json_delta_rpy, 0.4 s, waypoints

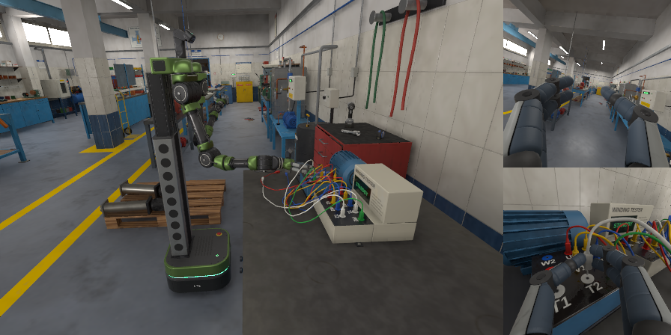R 699 -521 1060, 84 -53 -5, -52 -84 12, 5, tips 0 -10 144, 12 12 146, -12 13 146. L 205 691 1328, -18 89 42, 98 15 11, 40, tips 0 29 146, 12 -28 147, -12 -28 146. Base. Camera 336 -1722 1531, 5 94 -35, 100 -7 -3

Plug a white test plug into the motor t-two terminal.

{"right": {"position": {"x": -0.1, "y": -0.6, "z": -15.1}, "rotation": {"roll": 0.3, "pitch": 0.3, "yaw": 0.0}, "grip": 0.00, "thumb": {"thumb_x": 0.0, "thumb_y": 23.5, "thumb_z": -13.7}, "index": {"index_x": 0.0, "index_y": -20.0, "index_z": -10.0}, "middle": {"middle_x": 0.0, "middle_y": -20.1, "middle_z": -10.0}}, "left": {"position": {"x": -0.1, "y": -0.1, "z": 0.1}, "thumb": {"thumb_x": 0.0, "thumb_y": 0.3, "thumb_z": -0.2}, "index": {"index_x": 0.0, "index_y": 0.1, "index_z": -0.1}, "middle": {"middle_x": 0.0, "middle_y": -0.5, "middle_z": 0.2}}, "base": {"forward": 0.0, "left": -0.1, "turn_left": 0.0}}
